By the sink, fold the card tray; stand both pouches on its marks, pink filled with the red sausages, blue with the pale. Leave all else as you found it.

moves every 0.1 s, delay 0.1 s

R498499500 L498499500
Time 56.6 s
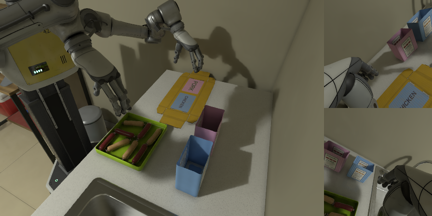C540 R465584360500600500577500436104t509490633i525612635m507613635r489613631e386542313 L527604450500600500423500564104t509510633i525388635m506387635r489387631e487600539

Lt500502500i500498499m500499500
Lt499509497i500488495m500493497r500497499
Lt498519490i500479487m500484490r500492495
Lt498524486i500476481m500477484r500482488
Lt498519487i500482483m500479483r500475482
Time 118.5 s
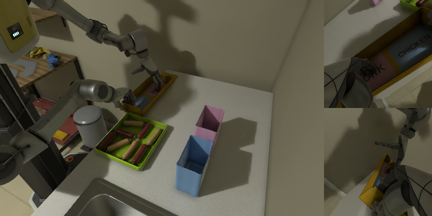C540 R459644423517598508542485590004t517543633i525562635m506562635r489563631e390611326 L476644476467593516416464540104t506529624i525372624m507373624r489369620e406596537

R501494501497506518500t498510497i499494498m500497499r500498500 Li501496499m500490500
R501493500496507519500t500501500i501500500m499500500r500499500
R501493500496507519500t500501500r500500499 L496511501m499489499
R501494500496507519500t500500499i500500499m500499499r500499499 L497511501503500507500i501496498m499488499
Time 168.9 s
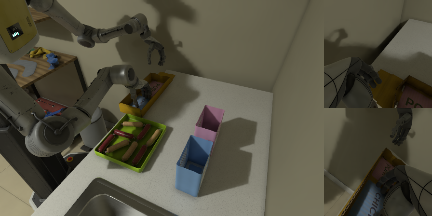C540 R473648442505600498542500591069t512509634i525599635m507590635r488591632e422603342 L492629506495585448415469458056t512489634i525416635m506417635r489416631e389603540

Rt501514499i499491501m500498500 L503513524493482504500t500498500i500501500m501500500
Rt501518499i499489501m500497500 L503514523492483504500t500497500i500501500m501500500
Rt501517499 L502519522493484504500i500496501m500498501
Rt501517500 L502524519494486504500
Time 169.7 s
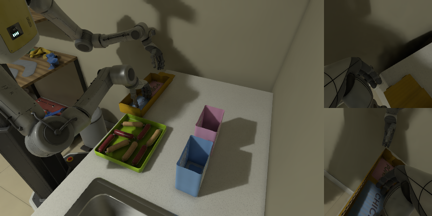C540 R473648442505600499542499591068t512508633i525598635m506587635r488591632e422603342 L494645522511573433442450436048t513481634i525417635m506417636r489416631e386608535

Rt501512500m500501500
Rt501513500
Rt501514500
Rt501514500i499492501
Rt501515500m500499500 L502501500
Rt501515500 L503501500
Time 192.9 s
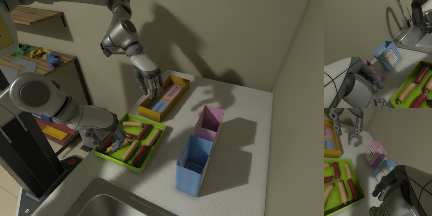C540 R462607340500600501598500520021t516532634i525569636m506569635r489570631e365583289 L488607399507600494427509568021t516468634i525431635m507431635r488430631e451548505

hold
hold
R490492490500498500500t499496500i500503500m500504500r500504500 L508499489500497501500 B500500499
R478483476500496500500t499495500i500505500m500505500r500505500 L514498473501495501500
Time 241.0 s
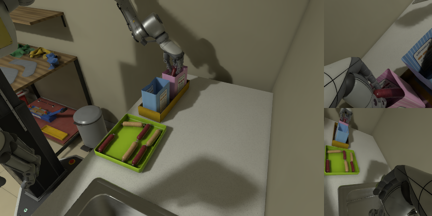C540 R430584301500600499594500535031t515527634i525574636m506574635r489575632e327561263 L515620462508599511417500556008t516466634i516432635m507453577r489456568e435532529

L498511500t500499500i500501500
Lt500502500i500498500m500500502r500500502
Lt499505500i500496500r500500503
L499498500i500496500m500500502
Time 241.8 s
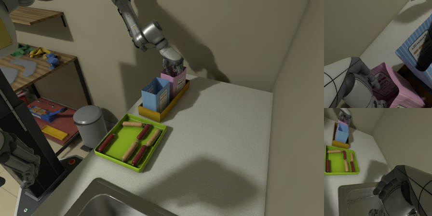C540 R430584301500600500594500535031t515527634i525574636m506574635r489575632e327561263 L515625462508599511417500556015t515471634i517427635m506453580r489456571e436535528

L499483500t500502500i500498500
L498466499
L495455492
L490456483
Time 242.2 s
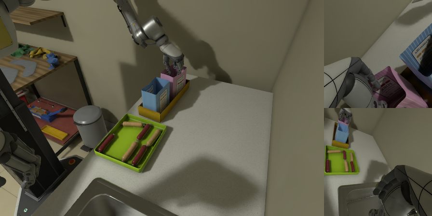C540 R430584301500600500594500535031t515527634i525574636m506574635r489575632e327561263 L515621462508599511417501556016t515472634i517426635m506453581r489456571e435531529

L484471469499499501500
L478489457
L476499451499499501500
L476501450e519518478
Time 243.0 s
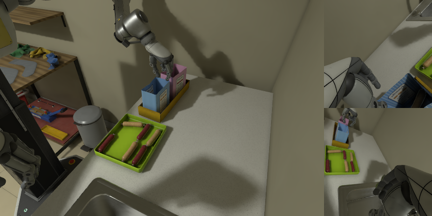C540 R430585301500600500594500535031t515527634i525574636m506574635r489575632e327561263 L500608429506599509416500554018t515473634i517426635m506453581r489456571e444534519

L476502451498499501500e518522466
L476505452498499501500e517524462
L477511453497498501500e514527461
L478519456497497502500e511529461
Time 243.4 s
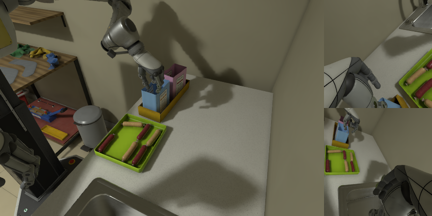C540 R430584301500600499594500535031t515527634i525574636m506574635r489575632e327561263 L491609410505600507415500553018t515473634i517426635m506453581r489456571e451543505

L479527460496496503500
L481532464494496503500
L485530471494496503500
L489524479495497502500
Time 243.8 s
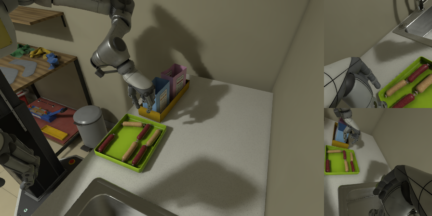C540 R430584300500600500594500535031t515527634i525574636m506574635r489575632e327561263 L482620389501600502412500548018t515473634i517426635m506453581r489456571e454557490

L493514489497498501500
hold
hold
hold
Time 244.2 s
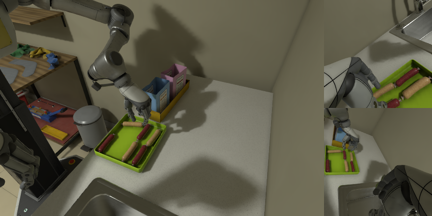C540 R430584300500600500594500535031t515527634i525574636m506574635r489575632e327561263 L479627383498600497411500545018t515473634i517426635m506453581r489456571e453565485

hold
hold
L500499501
L501499502
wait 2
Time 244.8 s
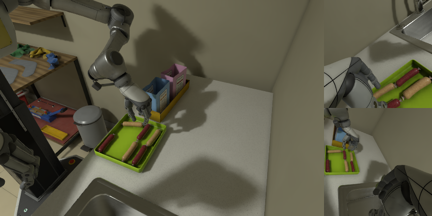C540 R430584300500600500594500535031t515527634i525574636m506574635r489575632e327561263 L479627383499600497411500545018t515473634i517426635m506453581r489456571e453564486

hold
L499516501
L498532501500499500500e494517494
L498538501e492520493
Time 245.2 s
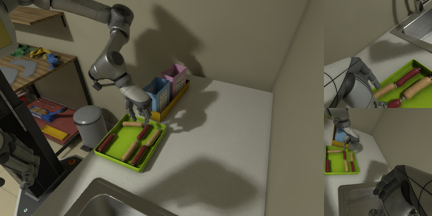C540 R430584300500600500594500535031t515527634i525574636m506574635r489575632e327561263 L479629383499600497411500545018t515473634i517426636m506453581r489456571e452566485

L499534501e492519493
L499529501e492517494
L498523501e493514496
L499513501e496508496
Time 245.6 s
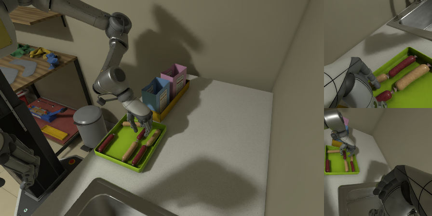C540 R430584300500600500594500535031t515527634i525574636m506574635r489575632e327561263 L479644383498600498411500545018t515473634i517426635m506453581r489456571e449573483

Le499503497
Li499500500
Lt500498500i499501500
Lt501495500i500504500
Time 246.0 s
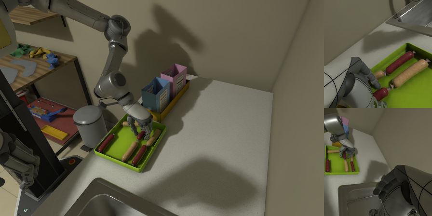C540 R430584300500600500594500535031t515527634i525574636m506574635r489575632e327561263 L479647383499600497411500545017t515473634i517426635m506453581r489456571e448575483

Li500505500
Lt501496500i500505500
Lt500499500i500503500
Lt500498499i500503499m500500498r500500499
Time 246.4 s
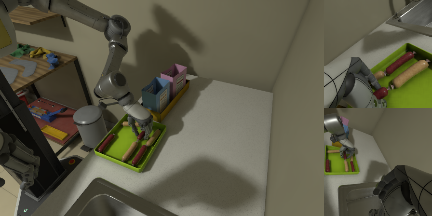C540 R430584300500600500594500535031t515527634i525574636m506574635r489575632e327561263 L479647383499600497411500545011t515468634i517429636m506453581r489456571e448575483

Li500503499m500500497r500500498
Lt500498500
Lm500500498r500500498
hold
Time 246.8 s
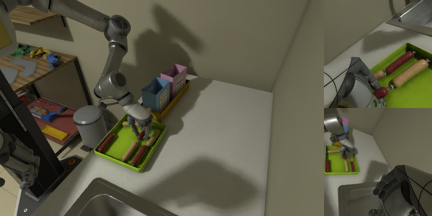C540 R430584300500600500594500535031t515527634i525574636m506574635r489575632e327561263 L479647383499600497410500545009t516467634i517431635m506453578r489456570e448575483

hold
hold
L499485501
L499470501
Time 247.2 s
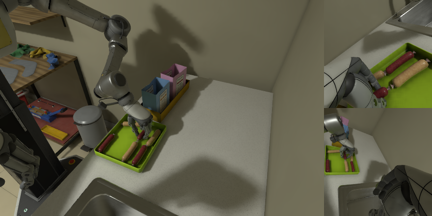C540 R430584300500600500594500535031t515527634i525574636m506574635r489575632e327561263 L479647383498600497410500545008t516467634i517431635m506453577r489456568e448575483

L500459503
L502456506e512473507
L504452511500502500500e512466512
L507450516501504500500e510463517
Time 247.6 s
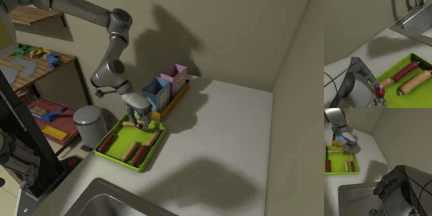C540 R430584300500600500594500535031t515527634i525574636m506574635r489575632e327561263 L479633385499600497410500545009t516467634i517432635m506453577r489456568e451567486

L509449519501504500500e508461520
L509448521500504500500e505460522
L511449523500504500500e502458525
L512453527500504501500t500498499
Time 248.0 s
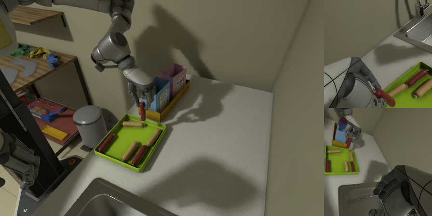C540 R430584300500600500594500535031t515527634i525574636m506574635r489575632e327561263 L483612392499600497413501549009t516467634i517432635m506453577r489456568e454551495

L516464535500503501500
L520475543500503500500
L522487548t500498500
L523496550t500498500
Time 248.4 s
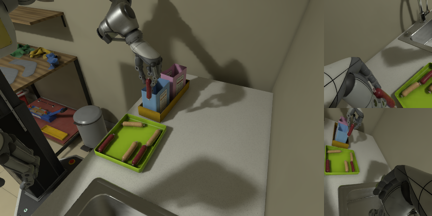C540 R430584300500600500594500535031t515527634i525574636m506574635r489575632e327561263 L490596406499600497416500554008t516467634i517432635m506453577r489456568e450536509

L524499551t500498500
L524499550e482480525
L523499550501501500500e483479521
L523499550e484481518
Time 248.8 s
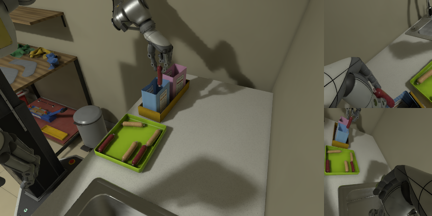C540 R430584301500600500594500535031t515527634i525574636m506574635r489575632e327561263 L500595427498600497416500554008t516467634i517432635m506453577r489456568e442528522

L523499550
L523500550
L523499550500500500500
L522499548
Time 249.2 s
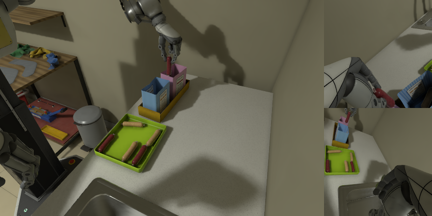C540 R430584301500600500594500535031t515527634i525574636m506574635r489575632e327561263 L510595448498600498417500555008t516467634i517432635m506453577r489456568e434520529

L519498540
L514498530
L506499515
L501499505
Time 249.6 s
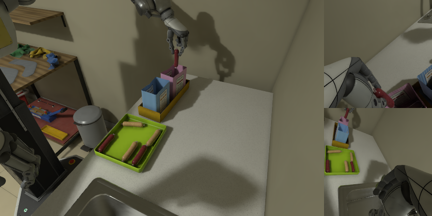C540 R430584301500600499594500535031t515527634i525574636m506574635r489575632e327561263 L518595465498600497417500555008t516467634i517432635m506453577r489456568e431516532

hold
L498498500500501499500
hold
L498499500500500500500
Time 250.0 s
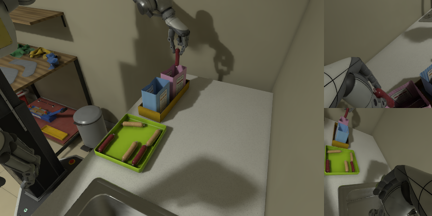C540 R430584301500600500594500535031t515527634i525574636m506574635r489575632e327561263 L519595467499600498417500556008t516467634i517432635m506453577r489456568e431516532

L498501499
L495509497
L493520495
L494530496500501500500
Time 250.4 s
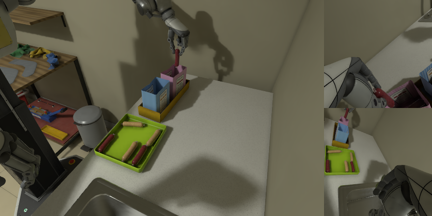C540 R430584301500600499594500535031t515527634i525574636m506574635r489575632e327561263 L518597467498600498417500556008t516467634i517432635m506453577r489456568e431517532

L497536498
L498537500500500500500
L498536500e508520493
L498529500
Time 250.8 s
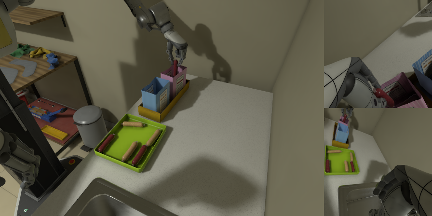C540 R430584301500600500594500535031t515527634i525574636m506574635r489575632e327561263 L517611466498600498417499556008t516467634i517432635m506453577r489456568e433525531

L499521500
L498517500
L498515500i500502500
L499508499t500500499i500501500
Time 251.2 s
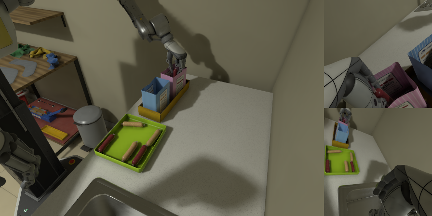C540 R430584301500600499594500535031t515527634i525574636m506574635r489575632e327561263 L517622466498600498417499556008t516467634i517432635m506453577r489456568e435531529

L499502500t500503500i500498500m500500502r500500502
Lt499504500i499496500r500500503
Lt499504500m500500502
Lm500500502
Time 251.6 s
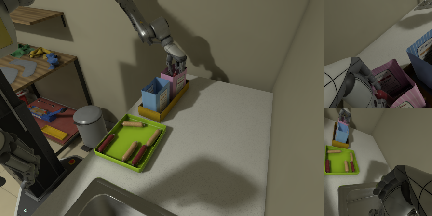C540 R430584301500600499594500535031t515527634i525574636m506574635r489575632e327561263 L517625466498600498417500556012t515469634i517430635m507453579r489456570e435533529

Lt500501500i500499500
hold
hold
hold
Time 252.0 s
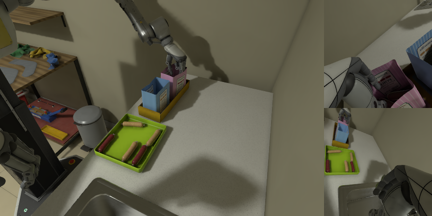C540 R430584301500600500594500535031t515527634i525574636m506574635r489575632e327561263 L517625466498600498417500556015t515472634i516428635m507453580r489456571e435533529

hold
L497498498
hold
hold
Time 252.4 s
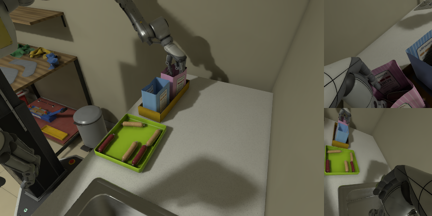C540 R430584301500600500594500535031t515527634i525574636m506574635r489575632e327561263 L517625465498600498417500556015t515472634i516428635m507453581r489456571e435533529

hold
L498482500t500501500i500498500
L497465499
L491455492500501500500
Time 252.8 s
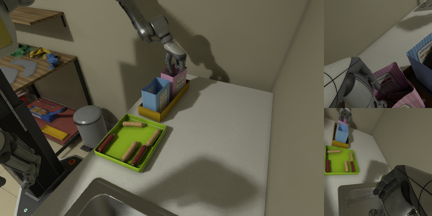C540 R430584301500600499594500535031t515527634i525574636m506574635r489575632e327561263 L517620465498600498417500556016t515472634i517427635m507453581r489456571e435531529

L483458482500503500500t500501500
L473474470500505500500
L466491461500507500500
L462500457501508499500
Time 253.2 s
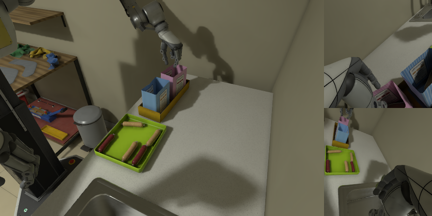C540 R429584301500600499594500535031t515527634i525574636m506574635r489575632e327561263 L509607456499600498420500560017t515473634i517426635m507453581r489456571e432523532

L462502457500508499500
L461502457500507500500e510513491
L461502457500507500500
L461500456500508499500
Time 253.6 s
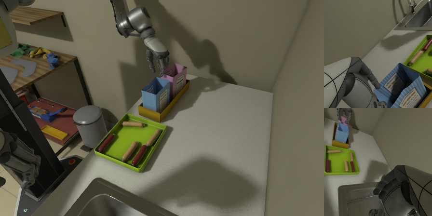C540 R430584301500600499594500535031t515527634i525574636m506574635r489575632e327561263 L494607438500600499427500569017t515473634i517426635m507453581r489456571e434527530

L461501457500508499500
L462502457500508499500
L463504458500509499500
L466507462501513499500
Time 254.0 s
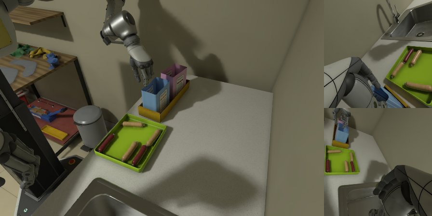C540 R430584301500600499594500535031t515527634i525574636m506574635r489575632e327561263 L478608419502600499436502577017t515473634i517426635m507453581r489456571e439536524

L470510468501517498500e514514479
L479512478500519498500
L487514487500520498500
L491515493501520498500
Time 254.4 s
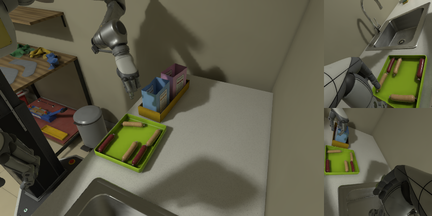C540 R430584300500600500594500535031t515527634i525574636m506574635r489575632e327561263 L468613407505600500456502590017t515473634i517426635m507453581r489456571e444543516

L493515495501519498500
L493515494501519498500
L493515494501519498500
L493514494501520498500
